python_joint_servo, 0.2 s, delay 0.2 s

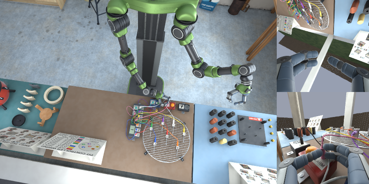R joints -46 3 58 121 -46 -45, 427 233 907, 72 70 3, 70 -72 6, 2, tips 0 -9 125, 12 9 130, -12 10 130. L joints 59 35 107 30 -100 -120, 505 608 1289, 71 -43 -55, 26 90 -36, 22, tips 0 20 129, 12 -19 131, -12 -19 130. Torso joints 734. Base. Camera 998 55 2389, -40 -6 -91, -14 99 0
right.servo_j([-0.807, 0.059, 1.008, 2.109, -0.798, -0.786])
right.gripper.move(0.002)
right.move_thumb(0.000, -0.009, 0.125)
right.move_index(0.012, 0.009, 0.130)
right.move_middle(-0.012, 0.010, 0.130)
left.servo_j([1.038, 0.612, 1.875, 0.520, -1.738, -2.090])
left.gripper.move(0.022)
left.move_thumb(0.000, 0.020, 0.129)
left.move_index(0.012, -0.019, 0.131)
left.move_middle(-0.012, -0.019, 0.130)
torso.move(0.734)
base.move(0.000, 0.000, 0.000)

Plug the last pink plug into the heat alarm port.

right.servo_j([-0.807, 0.055, 1.017, 2.101, -0.792, -0.775])
right.gripper.move(0.000)
right.move_thumb(0.000, -0.010, 0.125)
right.move_index(0.012, 0.009, 0.128)
right.move_middle(-0.012, 0.009, 0.128)
left.servo_j([1.038, 0.614, 1.873, 0.521, -1.739, -2.089])
left.move_index(0.012, -0.020, 0.130)
